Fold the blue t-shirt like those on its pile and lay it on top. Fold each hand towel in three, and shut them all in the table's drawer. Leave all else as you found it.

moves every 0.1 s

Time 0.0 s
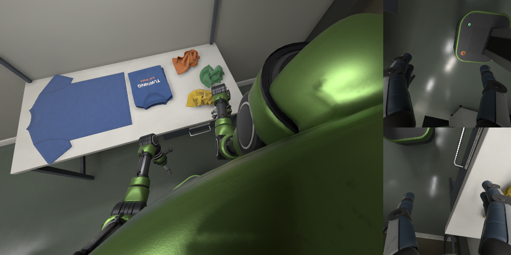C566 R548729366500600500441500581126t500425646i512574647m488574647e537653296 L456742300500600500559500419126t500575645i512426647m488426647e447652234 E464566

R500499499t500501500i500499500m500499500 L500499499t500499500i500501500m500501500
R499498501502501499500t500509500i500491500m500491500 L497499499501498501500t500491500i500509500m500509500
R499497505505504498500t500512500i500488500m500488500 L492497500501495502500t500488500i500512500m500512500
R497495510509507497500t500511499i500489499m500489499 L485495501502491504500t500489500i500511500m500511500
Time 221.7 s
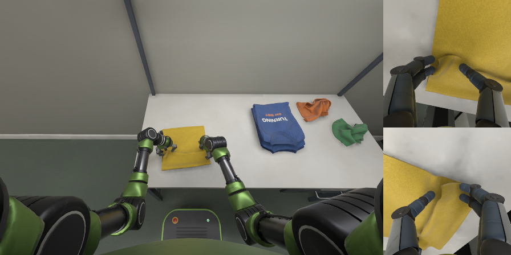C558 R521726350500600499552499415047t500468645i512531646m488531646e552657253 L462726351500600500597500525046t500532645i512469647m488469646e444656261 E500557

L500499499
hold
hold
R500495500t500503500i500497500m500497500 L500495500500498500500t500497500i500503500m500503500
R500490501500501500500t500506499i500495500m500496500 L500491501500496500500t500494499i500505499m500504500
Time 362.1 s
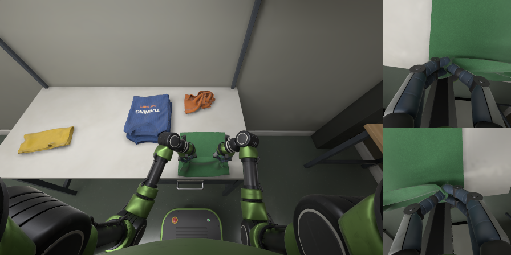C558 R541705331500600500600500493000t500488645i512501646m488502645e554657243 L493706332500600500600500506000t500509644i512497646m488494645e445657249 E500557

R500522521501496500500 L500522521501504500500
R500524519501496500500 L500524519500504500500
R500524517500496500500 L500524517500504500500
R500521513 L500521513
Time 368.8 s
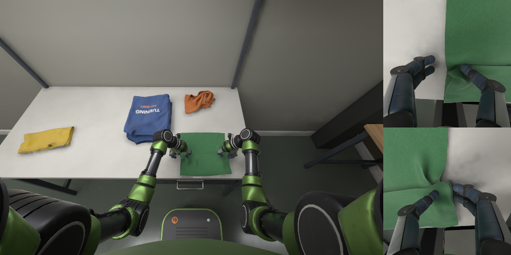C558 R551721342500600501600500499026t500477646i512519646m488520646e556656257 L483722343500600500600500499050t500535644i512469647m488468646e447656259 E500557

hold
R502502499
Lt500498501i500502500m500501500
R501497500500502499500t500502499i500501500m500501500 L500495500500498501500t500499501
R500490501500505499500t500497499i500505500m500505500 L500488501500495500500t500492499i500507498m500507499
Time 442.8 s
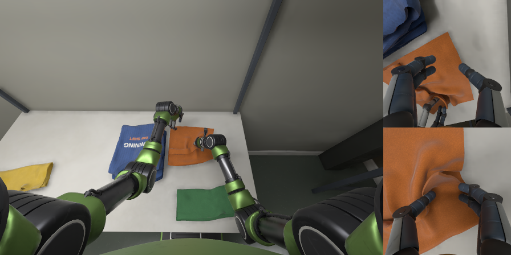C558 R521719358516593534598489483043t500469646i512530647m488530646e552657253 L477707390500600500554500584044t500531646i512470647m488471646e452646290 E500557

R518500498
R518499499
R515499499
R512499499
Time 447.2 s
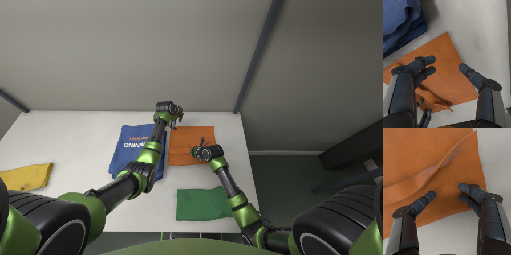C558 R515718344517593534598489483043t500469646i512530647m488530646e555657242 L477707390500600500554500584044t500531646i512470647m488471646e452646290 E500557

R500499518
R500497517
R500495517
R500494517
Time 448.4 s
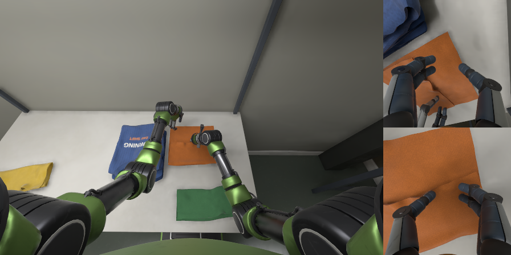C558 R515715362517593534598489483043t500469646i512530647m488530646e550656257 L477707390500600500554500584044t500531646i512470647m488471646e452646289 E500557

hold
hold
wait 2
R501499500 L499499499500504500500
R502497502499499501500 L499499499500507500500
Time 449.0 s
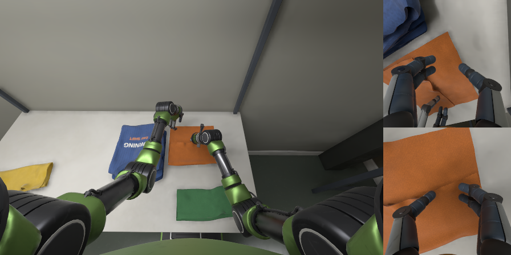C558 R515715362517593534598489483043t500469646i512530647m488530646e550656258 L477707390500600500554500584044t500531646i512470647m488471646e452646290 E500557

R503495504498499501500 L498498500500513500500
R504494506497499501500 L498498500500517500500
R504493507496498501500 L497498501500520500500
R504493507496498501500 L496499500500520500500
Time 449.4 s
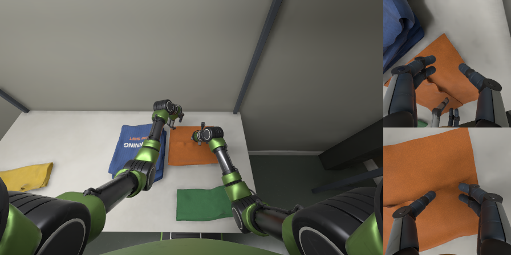C558 R516714364515594531598489484043t500469646i512530647m488530646e549656261 L476707390500600500568500573044t500531646i512470647m488471646e451645291 E500557

R504492507496498502500 L496498501500521500500
R504493507496498502500 L496498501500521500500
R504493507496498502500 L497497501500521499500
R504492508496498501500 L497498500500520499500
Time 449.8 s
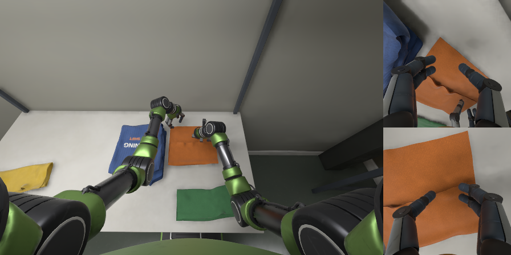C558 R518711367512595527599491487043t500469646i512530647m488530646e549655265 L475706390500600500584500554044t500531646i512470647m488471646e450643295 E500557

R504492507496499501500 L497498500500520500500
R504492507496499501500 L497498500500520500500
R505493507496499501500 L497498500500521500500
R505493508496498502500 L497498501500521500500
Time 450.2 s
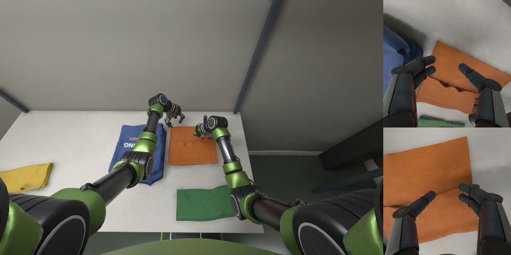C558 R519709369511597523599492489043t500469646i512530647m488530646e549654270 L474706391500600500595500532044t500531646i512470647m488471646e449640299 E500557

R504493509497498502500 L497498500500521500500
R505494509496498502500 L498498501500520500500
R507494513495498502500 L498498500500517500500
R509494519494497502500 L498498500500514500500
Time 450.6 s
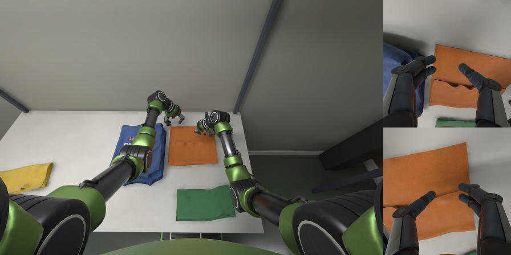C558 R521707373508598518599494492043t500469646i512530647m488530646e549652275 L473706391500600501600500509044t500531646i512470647m488471646e449637304 E500557

R512494527492496503500 L498498499
R514495533491496503500 L498498500500504500500
R516496537490495504500 L499499499
R516496537490495504500
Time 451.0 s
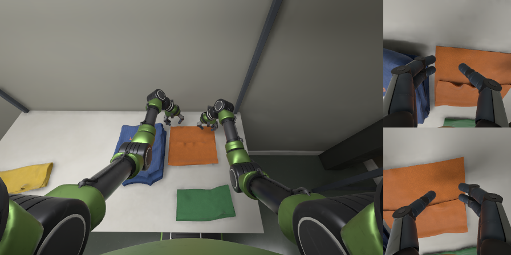C558 R525706383504600509600496497043t500469646i512530647m488530646e549645291 L472705391500600500600500502044t500531646i512470647m488471646e448635305 E500557

R514496531492496503500
R511496524494497502500
R507497513
hold
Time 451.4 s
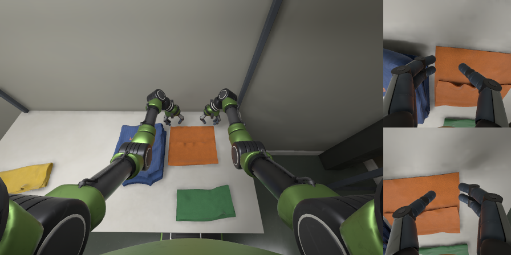C558 R529705392501600500600499502043t500469646i512530647m488530646e551634306 L472706391500600500600500502044t500531646i512470647m488471646e448635305 E500557

hold
R500499499500500500500
hold
hold
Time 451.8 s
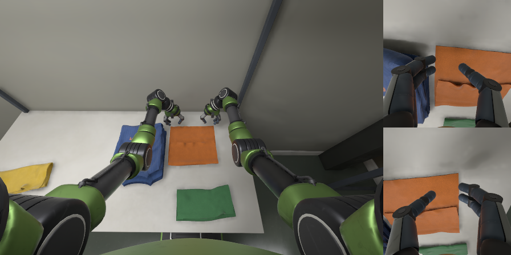C558 R529705392500600500600500502043t500469646i512530647m488530646e551633307 L472705391500600500600500502044t500531646i512470647m488471646e448635305 E500557

hold
R500501498 L500501499
R500508498e500506503 L500508499e500505504
R500517498e500514503 L500517499e500514504
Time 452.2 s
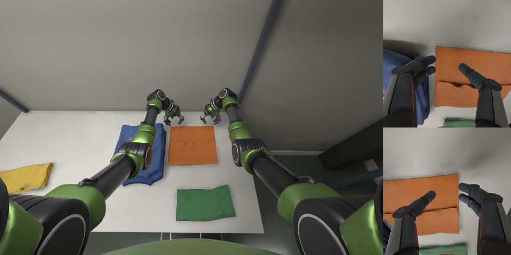C558 R529706392500600500600500502043t500469646i512530647m488530646e551632307 L472706391500600500600500502044t500531646i512470647m488471646e448635305 E500557

R500524499e500521504 L500524498e500521504
R500525500e500523504 L500525499e500523504
R500520499e500522503 L500520499e500522503
R500512498e500514502 L500512499e500514503
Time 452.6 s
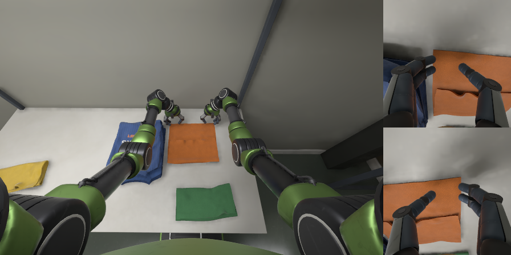C558 R529706392500600500600500502043t500469646i512530647m488530646e551632307 L472706391500600500600500502044t500531646i512470647m488471646e448634305 E500557

R500504498
hold
hold
hold
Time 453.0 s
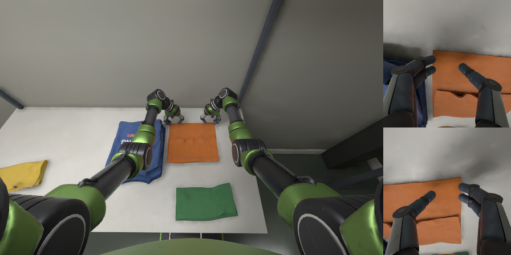C558 R529705392500600500600500502043t500469646i512530647m488530646e551633307 L472706391500600500600500502044t500531646i512470647m488471646e448635305 E500557

hold
R500506500500500501500 L500506500
R501513500 L499512500499501500500
R501516500 L499516500
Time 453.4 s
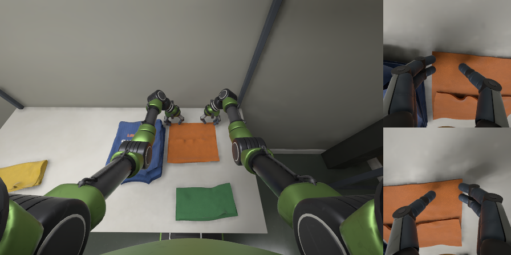C558 R529708393500600500600500502043t500469646i512530647m488530646e551632308 L472708391500600500600500501044t500531646i512470647m488471646e448634306 E500557

R501515499 L500515500
R500511499 L500511499
R500508498 L500508498
hold
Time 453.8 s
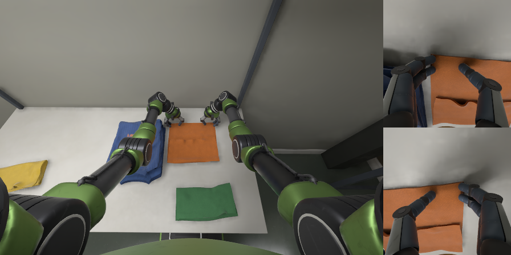C558 R529712393500600500600500502043t500469646i512530647m488530646e551630310 L472712392500600500600500501044t500531646i512470647m488470646e449633309 E500557

R500503498
Lt500499500
Rm500500501
L500503498500500500500
hold
Rt500505500i500495500m500495500 Lt500495500i500505500m500505500
R498503498 L501503498
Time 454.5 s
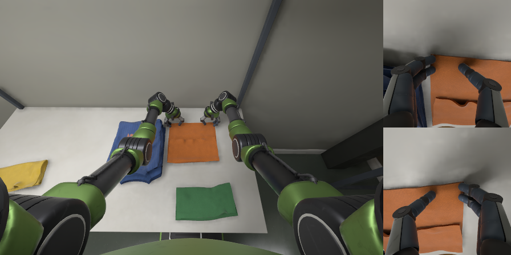C558 R529712394500600500600500502042t500470646i512529647m488529647e551630311 L472712393500600500600500501042t500530645i512471647m488471646e449632309 E500557

R497503498t500505500i500495500m500495500 L503503498t500495500i500505500
R496503498t500505500i500495500m500495500 L503503498t500495500i500505500m500504500
R496503498t500505500i500495500m500495500 L503503498t500495500i500505500m500504500
R496503498t500505500i500495500m500495500 L503503498t500495500i500505500m500504500
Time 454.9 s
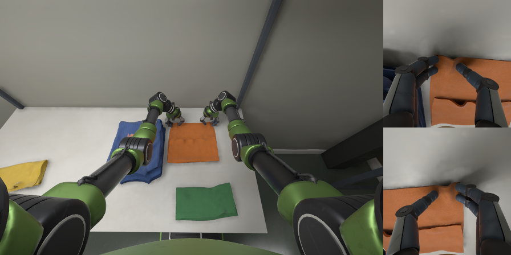C558 R528712394500600500600500502031t500475646i512523646m488523646e551629312 L473712392500600500600500501032t500525645i512477646m488476646e449632309 E500557

R496503498t500505500i500495500m500496500 L504503498t500495500i500505500m500504500
R496503497t500505500i500495500m500496500 L504503498t500495500i500505500m500504500
R496503497t500505500i500496500m500496500 L503503498t500495500i500505500
R497503497t500505500i500496500m500496500 L503503498t500495500i500505500m500504501
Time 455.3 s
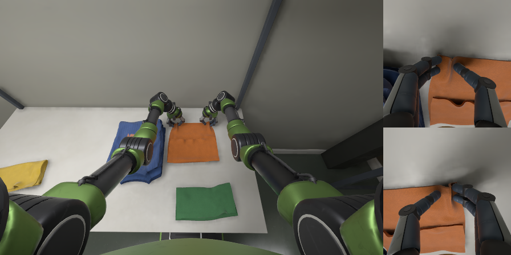C558 R527712394499600500600501502022t500479646i512518646m488519646e550629312 L475712392500600500600500501023t500521645i512482646m488480646e450632309 E500557

R497503498t500505500i500496500m500496500 L503503498t500495500i500505500
R497503498t500505500i500496501m500496501 L504503498t500495500i500505500m500504500
R497503498t500505500i500496501 L504503498t500495500i500505500m500505500
R497503497t500505500i500495500m500496500 L504503498t500495500i500505500m500505500
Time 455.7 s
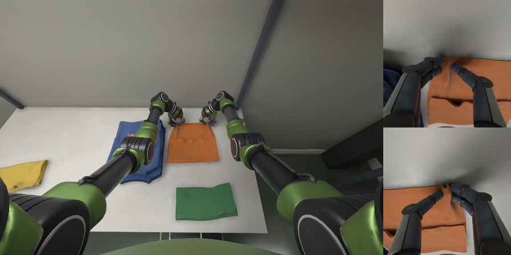C558 R526712394499600500600501502012t500485646i512514647m488514647e549629312 L476712393500600500600500501014t500516646i512486647m488484646e450632310 E500557

R496503497t500506500i500494500m500495500 L503503498t500495500i500506500m500504500
R496503497t500506500i500494500m500495500 L503503498t500497500i500507499m500505500
Rt500501500i500499500m500495500 L503503498t500500499i500502499m500505500
R498504497t500500499i500499499m500494499 Lm500505500
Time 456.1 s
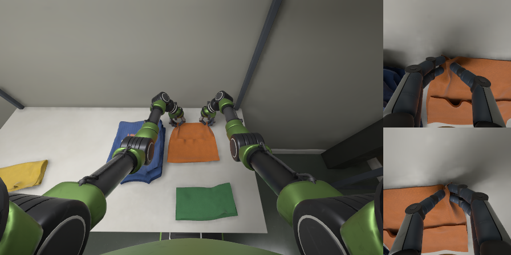C558 R525712394500600501600500502006t500488646i512510647m488511647e549629312 L477712393500600500600500501009t500514646i512488648m488487647e451632310 E500557

Rm500494499 Lm500506500
Rm500494500 Lm500506499
R499503497m500495500 Lt500501500m500504499
Rt500501500m500499500 Lt500490496i500509496m500508496
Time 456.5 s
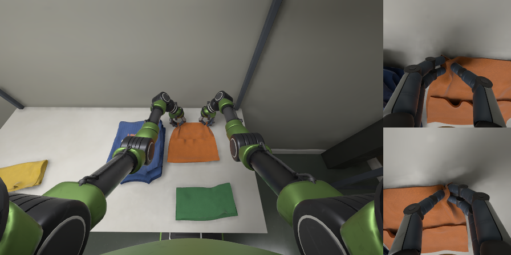C558 R524712394500600500600500502005t500487646i512510646m488507647e549629312 L477712393500600500600500501009t500515645i512488647m488491647e451632310 E500557

Rt500512495i500491497m500492496 Lt500480490i500517492m500516492
Rt500522488i500483492m500484491 Lt500473485i500522489m500521489
Rt500528483i500479489m500478488 Lt500477487
hold
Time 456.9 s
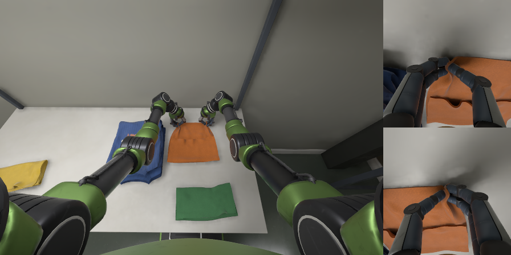C558 R524712394500600500600500502000t500489644i512507645m488506646e549629311 L478712392500600500600500501000t500510643i512495644m488495645e451632309 E500557

Li500516492
Ri500482491
R500499497502500500500 L500498498503500500500
R500496496505500500500 L499495497506501500500
R500490494510499500500 L499489495510501500500
R500484491514499500500 L500484492513502500500
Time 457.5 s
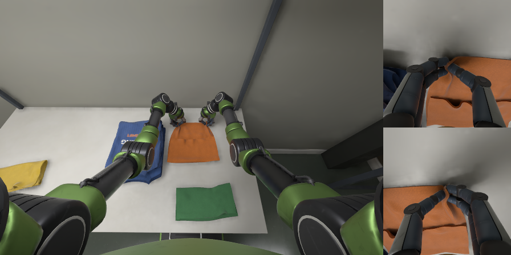C558 R524711393500600505600500502000t500489644i512506645m488506646e549634306 L477711391500600505600500500000t500509642i512495644m488495645e450636304 E500557

R501480488516498500500 L500480488516502500500
R501479485517498500500 L501479485517503500500
R501479483517498499500 L500479482517502500500
R501480481516499499500 L500479481517502500500
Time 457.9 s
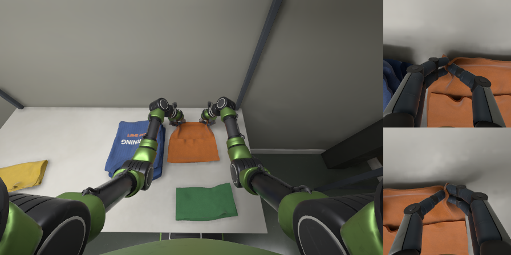C558 R524704389500597524600499504000t500489644i512506645m488506646e550645290 L477704388501597524600500498000t500509642i512495644m488495645e449646289 E500557

R501481479516499499500 L500480478516502501500
R501482477516499499500 L501481476516503501500
R501482474517498499500 L501482473516503501500
R501483472517498499500 L501483471517502501500
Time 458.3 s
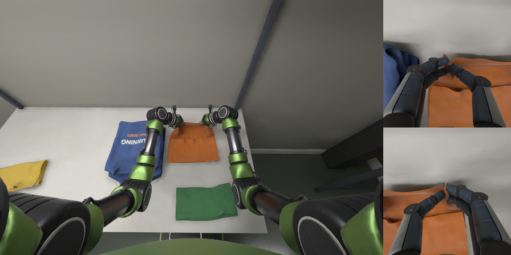C558 R525698383500591542600497505000t500489644i512506645m488506646e551652274 L478697381501591542600501495000t500509642i512495644m488495645e448653273 E500557

R502485471517498499500 L500484470517502501500
R502487471516499499500 L500486470517502501500
R501488470516499499500 L500488469516502501500
R501490470516499499500 L501490469516502501500i500516492
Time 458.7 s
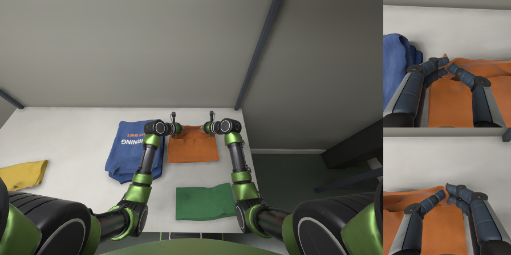C558 R525693374501581559600495506000t500489644i512506645m488506646e553656257 L478692372501581559600504493000t500509642i512495644m488495645e445657256 E500557

R501492470517498499500 L501492469517502502500
R502494470517498499500 L500494469517502502500
R502496471517499499500 L500496469517502502500
R501499471517499498500 L500499470517501501500
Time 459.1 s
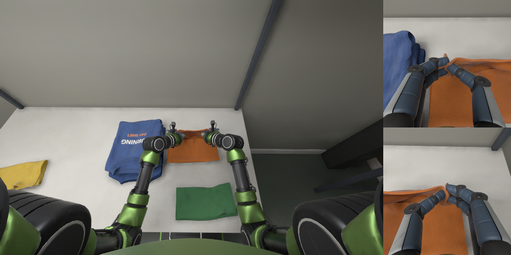C558 R526690364500568573599492507000t500489644i512506645m488506646e555657240 L478690362501568573599507492000t500509642i512495644m488496645e442657238 E500557

R501501473517499498500 L501501472517501501500
R501503475517499498500 L501504474517501502500
R501505477517499499500 L501506476517501502500
R501508479517499499500 L500508478517501502500
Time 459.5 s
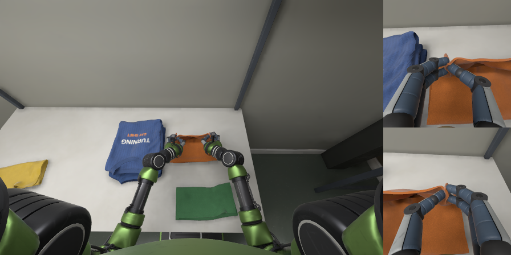C558 R526691357501553585599489506000t500489644i512506644m488506646e558655225 L478690354501553585599510492000t500509642i512495644m488496645e438655225 E500557

R501510482517499498500t500526485 L500510481517501502500
R501512484517499498500 L500512484517501502500
R501514488517500498500 L500515487517501502500
R501516490516500498500 L499516490516501502500
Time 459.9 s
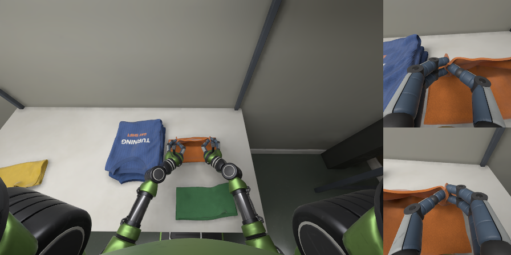C558 R526694352500535594599486505000t500489644i512506644m488506646e560653218 L478694349502535594599514493000t500509642i512495644m488495645e435652218 E500557

R501514494514500498500 L499514493514501502500
R501511496511500498500 L499512496511500502500
R501507498
L499503499503500501500
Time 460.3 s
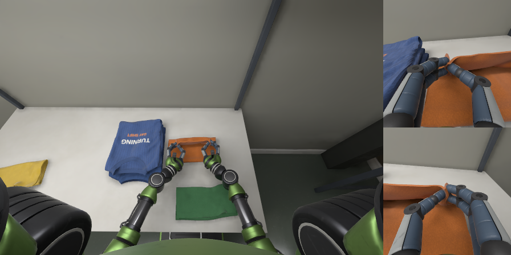C558 R526698350501522598599483502000t500489644i512506644m488506646e561653217 L478698347501522598599516495000t500509642i512495644m488495645e434652217 E500557

R500501500501500500500
R500499500
L500500500
hold
hold
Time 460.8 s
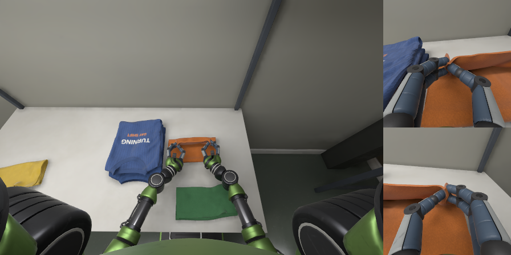C558 R526698350501521598599483502000t500489644i512506644m488506646e561653217 L478698347502521598598517495000t500509642i512495644m488495645e434652217 E500557

hold
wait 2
R500499499502500500500t500523487i500486493m500483491 L500499498503500500500t500482490i500513493m500514492
R500498497505500500500t500507495i500501498m500498497 L500498497505500500500t500497498i500498499m500499499
R501498496507500500500t500487501i500517502m500517501 L500498496506500500500t500515503i500482502m500482502
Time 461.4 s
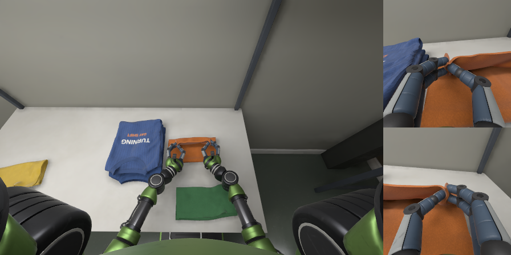C558 R526698350501518598599483502002t500489644i512508644m488508645e561653217 L478698347502518598598517495000t500509642i512493644m488493645e434652217 E500557

R501498495507500500500t500480501i500522502m500523501 L500498496507500500500t500521503i500476502m500476502
R501498495507500500500t500478502i500522502m500523501 L500498495507500500500t500522503i500478502m500477502
R500498496506500500500t500489501i500511501m500512500 L500498496507500500500t500511501i500489500m500488500
R500499497505500500500m500504500 L500498497i500496500m500496500
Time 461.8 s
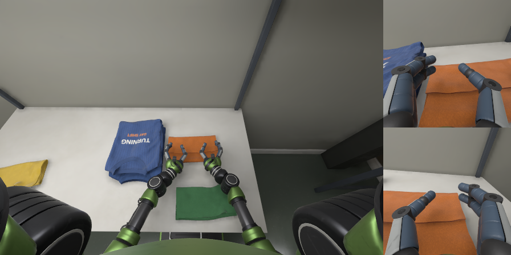C558 R526697348501510599599483501044t500468645i512530647m488530647e561652217 L478697345502510599599517497044t500531645i512470646m488470647e433652217 E500557

Rt500501500
hold
Rm500499500
hold
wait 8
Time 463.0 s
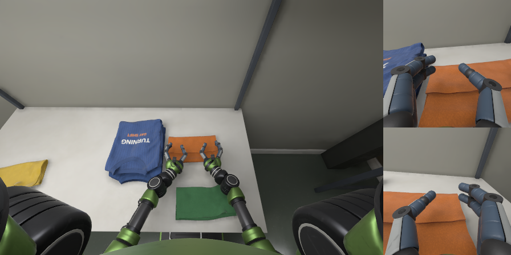C558 R526697348501509600599483500043t500469645i512530647m488529647e561653217 L478697345502509600599517497044t500531645i512470646m488470647e433652217 E500557

R500499498497501502500m500501500 L500499498497499499500t500499500i500501500m500501500
R500498496493502503500 L500498496494498497500t500492498i500506499m500506499
R500496494488503506500 L499497494489497495500t500497500i500503500m500503500
R501495492485504508500 L499495493485496492500t500493499i500505499m500506499
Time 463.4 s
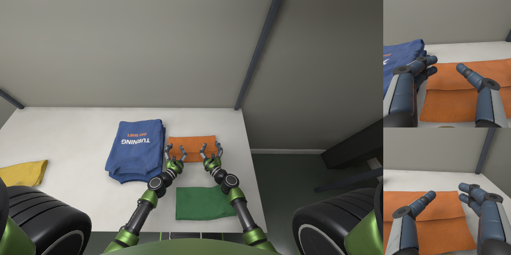C558 R526697347502515599599486500044t500469645i512530647m488530647e562652215 L478697344500515599599514497036t500526645i512474646m488474646e432651215 E500557

R501494491483504509500 L498494492483495491500t500484495i500513497m500513497
R501494491482505509500 L499494491482495490500t500497500i500503500m500503500
R501494492482505510500 L498495491481495490500t500505502i500497501m500497501
R501495492481505510500 L498495492481495491500i500494502
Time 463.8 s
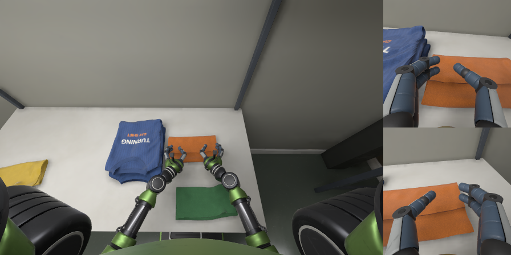C558 R527695344505535593600497496044t500469645i512530647m488530647e563651212 L478695342498535594600503501025t500521644i512478646m488479646e430650213 E500557

R501495492481505510500 L498495492481494491500
R502495492481506510500 L498496492481494491500
R502496492481506510500 L498496492481495490500
R502496492481506510500 L497496492481495490500
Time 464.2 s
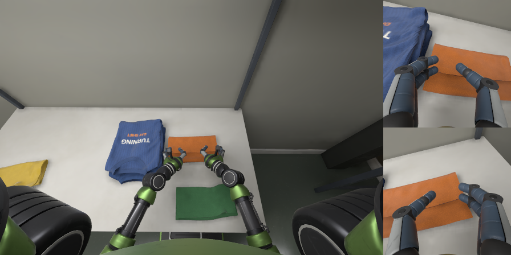C558 R527694341504558582599508489044t500469645i512530647m488530647e563650211 L477694338498557582599492508033t500526645i512475647m488476646e431650212 E500557

R502497493481505510500 L497497493481495491500
R502497493481505509500 L497498493481494491500
R502499494482506509500 L497499494482493491500
R502500494483508509500 L497499494483492491500
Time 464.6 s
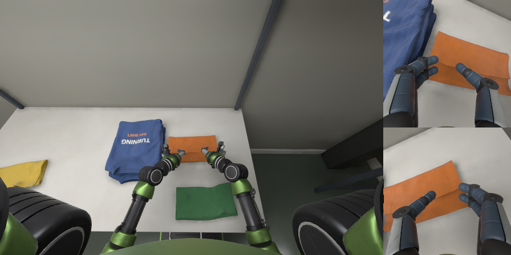C558 R528694339502574567597516480044t500469645i512530647m488530647e561651213 L476694336500574567597484518033t500526645i512475647m488476646e433650213 E500557

R501501495485511509500 L498500494485490490500
R501501495487514509500 L498501495487488490500
R501502496488515509500 L498502495488486491500
R501503496488515508500 L498503495489485491500
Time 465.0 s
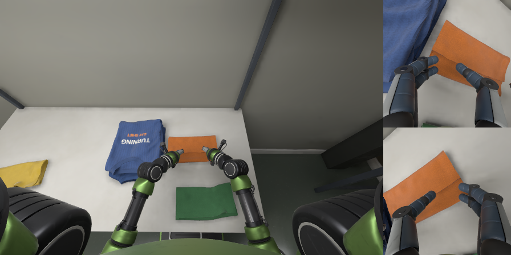C558 R528695337503584554590522462044t500469645i512530647m488530647e561652215 L475695334500584555591478534033t500526645i512475647m488476646e434651214 E500557

R501504497488515508500 L498503495489485491500
R501504497488516508500 L497504496489485491500
R501505498488516508500 L497504497489485491500
R501505497487516508500 L497505497489485491500
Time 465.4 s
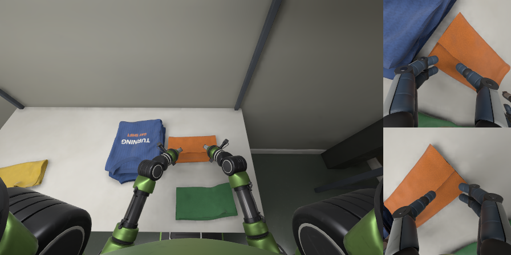C558 R529697336503591541579523444044t500469645i512530647m488530647e561653218 L474696332501590543581474553033t500526645i512475647m488476646e435652216 E500557

R502505498487515508500 L497505496489486491500
R502505498488515508500 L497505495488486491500
R502505498488516508500 L497505496488486491500
R502505497488516508500 L497505496489485491500
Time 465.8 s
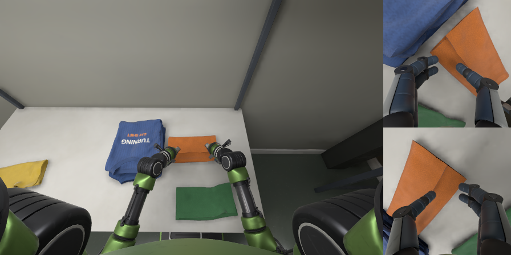C558 R529699335500596527565520427044t500469645i512530647m488530647e559654222 L473698331505595531568474569033t500526645i512475647m488476646e436653218 E500557

R502505497488516508500 L496505496489485491500
R502505497488515508500 L496505496489486492500
R501504498490513507500 L497504496490488493500
R501504498492510505500 L498505497492491494500
